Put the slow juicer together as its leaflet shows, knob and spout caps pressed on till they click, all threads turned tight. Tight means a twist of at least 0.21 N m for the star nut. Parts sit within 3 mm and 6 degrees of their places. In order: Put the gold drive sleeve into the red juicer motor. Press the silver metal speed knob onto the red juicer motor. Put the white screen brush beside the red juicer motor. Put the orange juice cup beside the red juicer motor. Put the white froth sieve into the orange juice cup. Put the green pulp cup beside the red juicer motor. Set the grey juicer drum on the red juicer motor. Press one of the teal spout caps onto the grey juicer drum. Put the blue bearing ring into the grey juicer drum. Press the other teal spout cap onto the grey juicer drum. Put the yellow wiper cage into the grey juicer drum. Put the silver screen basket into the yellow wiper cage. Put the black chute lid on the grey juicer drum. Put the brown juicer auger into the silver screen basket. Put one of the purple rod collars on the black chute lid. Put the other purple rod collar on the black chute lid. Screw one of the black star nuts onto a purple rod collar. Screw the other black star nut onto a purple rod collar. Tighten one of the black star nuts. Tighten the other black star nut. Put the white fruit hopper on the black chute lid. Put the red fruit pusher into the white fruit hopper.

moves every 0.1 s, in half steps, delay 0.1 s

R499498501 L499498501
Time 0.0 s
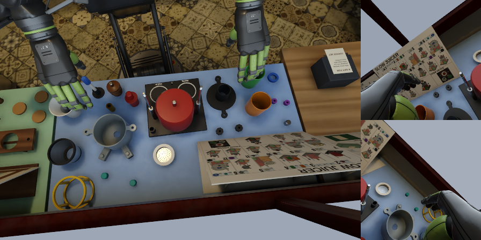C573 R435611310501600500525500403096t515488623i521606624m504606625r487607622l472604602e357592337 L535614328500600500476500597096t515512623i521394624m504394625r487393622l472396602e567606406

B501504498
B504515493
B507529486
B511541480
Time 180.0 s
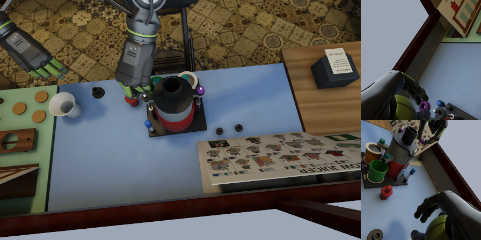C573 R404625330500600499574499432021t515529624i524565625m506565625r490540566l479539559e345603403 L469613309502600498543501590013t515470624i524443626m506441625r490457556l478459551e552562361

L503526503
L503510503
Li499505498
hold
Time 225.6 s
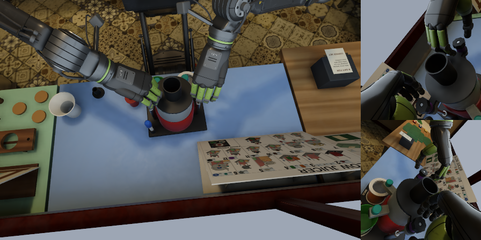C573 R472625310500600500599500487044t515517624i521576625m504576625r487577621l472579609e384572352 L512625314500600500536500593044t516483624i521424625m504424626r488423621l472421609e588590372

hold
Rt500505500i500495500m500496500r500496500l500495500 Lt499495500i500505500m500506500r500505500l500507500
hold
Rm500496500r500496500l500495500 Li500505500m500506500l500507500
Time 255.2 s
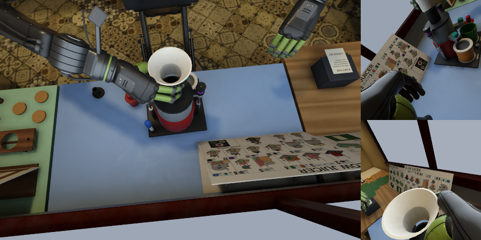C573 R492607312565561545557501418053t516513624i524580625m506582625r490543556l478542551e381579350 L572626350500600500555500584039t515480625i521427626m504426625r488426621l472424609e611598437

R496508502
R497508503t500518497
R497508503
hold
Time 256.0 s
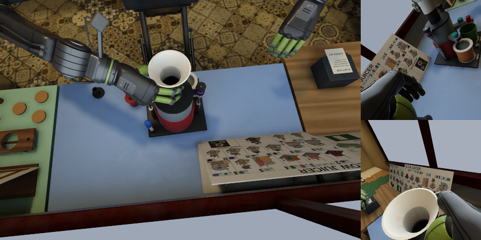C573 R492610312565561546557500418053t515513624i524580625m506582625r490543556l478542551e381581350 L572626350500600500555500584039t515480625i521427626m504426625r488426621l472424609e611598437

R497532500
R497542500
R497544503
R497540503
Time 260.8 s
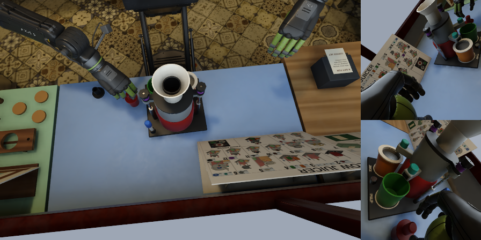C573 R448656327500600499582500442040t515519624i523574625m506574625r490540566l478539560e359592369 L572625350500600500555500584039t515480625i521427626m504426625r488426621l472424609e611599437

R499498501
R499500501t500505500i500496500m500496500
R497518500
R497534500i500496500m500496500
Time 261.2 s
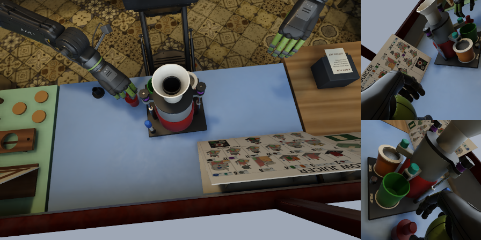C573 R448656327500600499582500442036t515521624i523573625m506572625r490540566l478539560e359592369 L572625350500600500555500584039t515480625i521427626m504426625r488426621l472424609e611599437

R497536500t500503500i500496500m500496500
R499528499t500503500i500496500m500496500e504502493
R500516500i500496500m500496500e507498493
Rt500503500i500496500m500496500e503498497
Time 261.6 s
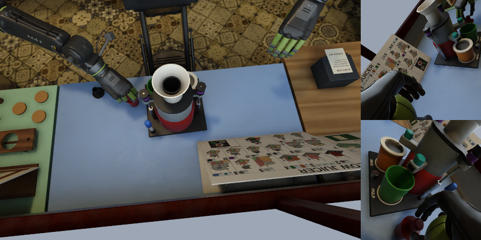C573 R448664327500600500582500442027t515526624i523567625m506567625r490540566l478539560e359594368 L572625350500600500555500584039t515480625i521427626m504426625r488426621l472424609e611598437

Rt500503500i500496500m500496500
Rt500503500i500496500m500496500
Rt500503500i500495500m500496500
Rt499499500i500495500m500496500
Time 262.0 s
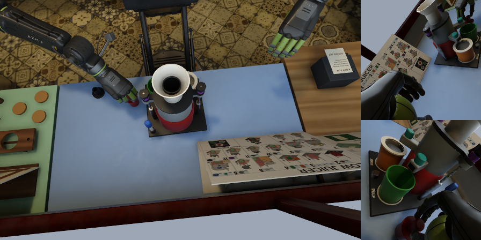C573 R448664327500600500582500442020t516528624i524563625m506563625r490540566l478539560e360593368 L572625350500600500555500584039t515480625i521427626m504426625r488426621l472424609e611599437

Rt500502500i500499500m500499500
Rt500510498i499497499m500497499r500500498l500500498
Rt502518495i499496498m500495497r500500497l501500497
Rt502518494i499493497m500494496
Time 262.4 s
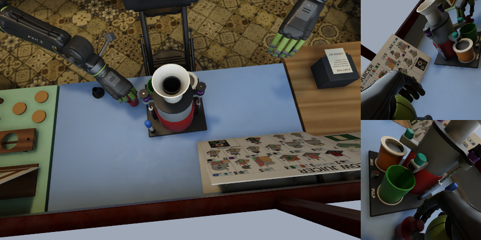C573 R448664327500600500582500442018t515529624i523562626m506562625r490540565l478539559e360593368 L572625350500600500555500584039t515480625i521427626m504426625r488426621l472424609e611599437

Rt502518495i499491497m500491497r500500497l501501497
Rt501516495i499490497r500500497
Rm499491497l501500498
R500498500r500500497l500500498
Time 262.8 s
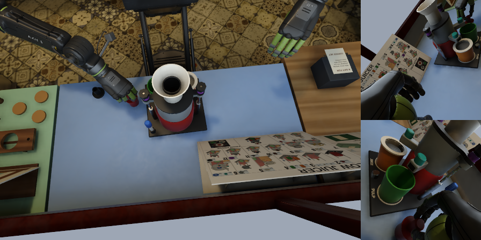C573 R448664327500600500582500442016t516530624i524562625m507562625r490540561l479540555e360593368 L572625350500600500555500584039t515480625i521427626m504426625r488426621l472424609e611599437

hold
Rr500501497l500500498
hold
Rr500501498l500501498
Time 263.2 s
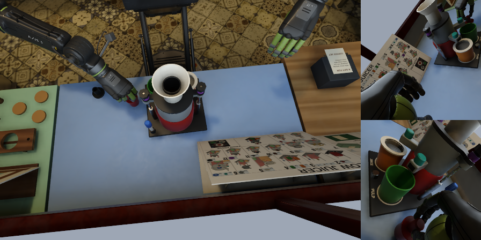C573 R448664327500600500582500442016t516530624i524562625m506561625r490541559l479540553e360593367 L572625350500600500555500584039t515480625i521427626m504426625r488426621l472424609e611599437

R499492501
R499480501
R500456500r499501499l500501499
R500426500
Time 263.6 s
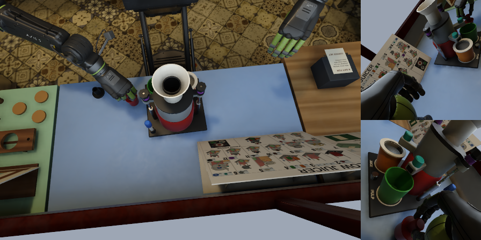C573 R448661327500600500582500442016t516530624i524562625m506561625r491541557l478541552e360593368 L572625350500600500555500584039t515480625i521427626m504426625r488426621l472424609e611599437

R499402501
R499390501
R499388501
R500388500e505458510
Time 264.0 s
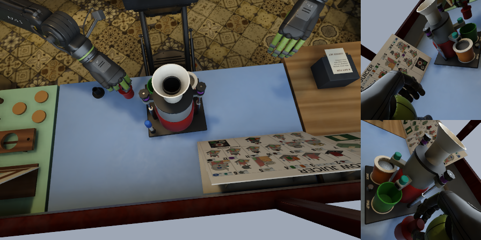C573 R448640327500600499582500442016t515530624i524562625m506561625r490542556l478542551e358587371 L572625350500600500555500584039t515480625i521427626m504426625r488426621l472424609e611599437

R500388500
R503386500
R511390497
R524396492e531448485
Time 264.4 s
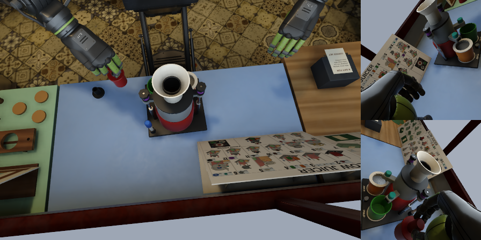C573 R449616327500600499582500442016t515530624i524562625m506561625r490542556l478542551e359579373 L572625350500600500555500584039t515480625i521427626m504426625r488426621l472424609e612599437

R536400487e542440479
R546402483
R559412481499500499500
R571426476
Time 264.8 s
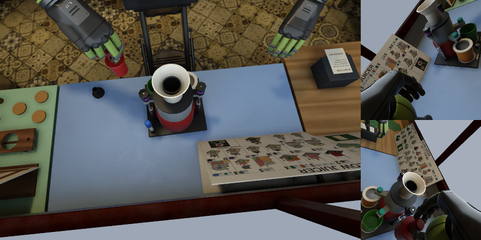C573 R457594324500600500582500442016t515530624i524562625m506561625r490542556l478542551e368567368 L572625350500600500555500584039t515480625i521427626m504426625r488426621l472424609e612599437

R581436471
R588446470e588452467
R589466471499500499500e585462470
R587496471e577480470
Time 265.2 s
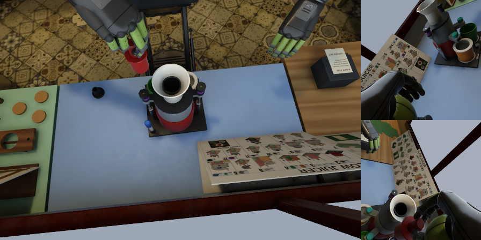C573 R476582318500600500582500443016t515530624i524562625m506561625r490542556l478542551e386556360 L572626350500600500555500584039t515480625i521427626m504426625r488426621l472424609e612599437

R574526473e563496471
R554548480
R533550487
R514538497
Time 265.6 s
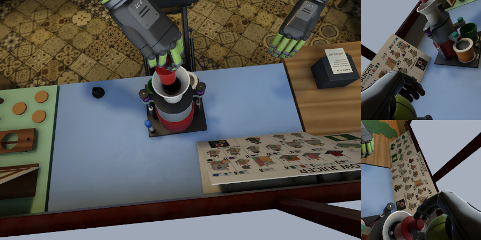C573 R491589312500600500582500443016t515530624i524562625m506561625r490542556l478542551e400554354 L572626350500600500555500584039t515480625i521427626m504426625r488426621l472424609e612598437

R501520501
R497506503499500499500
R497500503t502516495i497490496r500501499
hold
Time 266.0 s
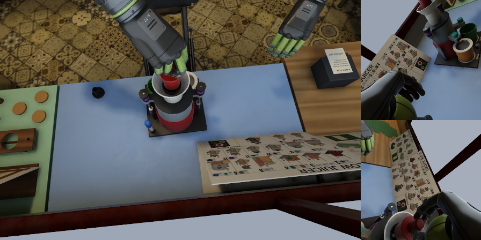C573 R493593312501600499582499443016t515530624i524562625m506561625r490542556l478542551e401556352 L572625350500600500555500584039t515480625i521427626m504426625r488426621l472424609e611598437

hold
R496500502
R496504502
R496508502500500497500
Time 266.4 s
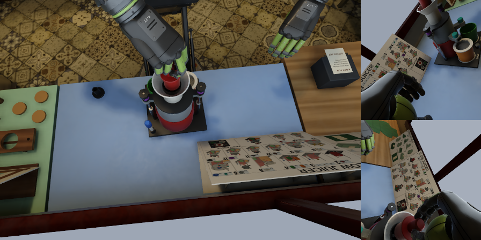C573 R493593312501600499582499443016t516530624i523562625m505561625r490543556l478542551e400557352 L572626350500600500555500584039t515480625i521427626m504426625r488426621l472424609e611598437

R496510502
R496508502
R497504503
hold
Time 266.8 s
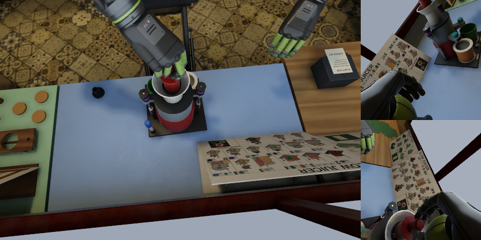C573 R492595312502600499582498443016t516530624i523562625m505561625r490543556l478542551e399558352 L572626350500600500555500584039t515480625i521427626m504426625r488426621l472424609e612598437

hold
hold
Rt500516495i499490497
hold
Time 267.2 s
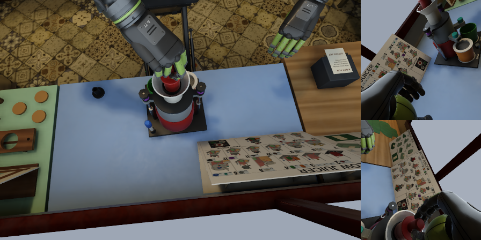C573 R492596312502600499582498443016t516530624i523562625m505561625r490543556l478542551e399558352 L572626350500600500555500584039t515480625i521427626m504426625r488426621l472424609e611598437

R496496502
hold
hold
R497498503
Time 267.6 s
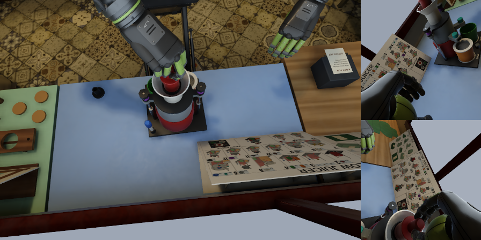C573 R492595312502600499582498443016t515530624i523562625m505561625r490543556l478542551e399558352 L572626350500600500555500584039t515480625i521427626m504426625r488426621l472424609e611598437

hold
hold
R497504503
R497512503501500501500
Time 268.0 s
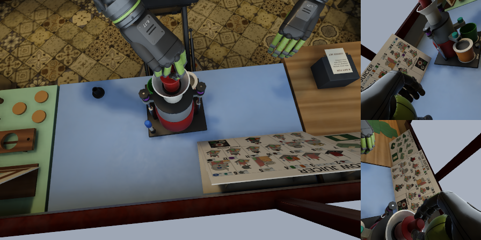C573 R492596312502600499582498443016t515530624i523562625m505561625r490543556l478542551e399558352 L572626350500600500555500584039t515480625i521427626m504426625r488426621l472424609e611598437

R499524501e501502499
R499534501
R497536503
R497534503
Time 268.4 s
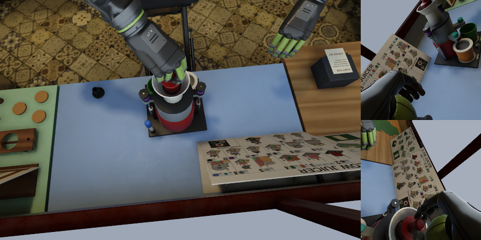C573 R492602312501600500582499443016t515530624i523562625m505561625r490543556l478542551e399559351 L572626350500600500555500584039t515480625i521427626m504426625r488426621l472424609e612599437

R499522501
R499512501
R497504503
hold
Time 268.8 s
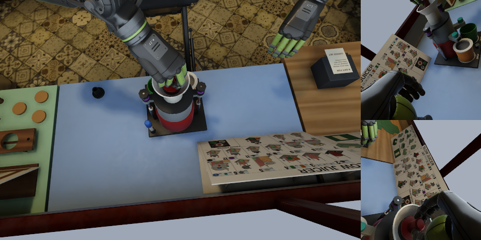C573 R492607312501600500582499443016t515530624i523562625m505561625r490543556l478542551e398561350 L572626350500600500555500584039t515480625i521427626m504426625r488426621l472424609e612599437

hold
Rt500514496i499492498m500493497
R499498501500498500500t500506499i500496499m500497499
Rt500499500i500501500m500501500
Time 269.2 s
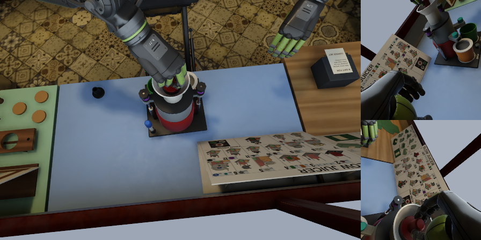C573 R492607312501600499582499443016t515530624i524562625m505561625r490543556l478542551e398561350 L572626350500600500555500584039t515480625i521427626m504426625r488426621l472424609e612599437

R497496503t500497500i500503500m500503500
R497484503t500496500i499505500m500505500
R496468502500502500500t500494500i500507500m500508500r500499504l500499503
R492452503t500496500
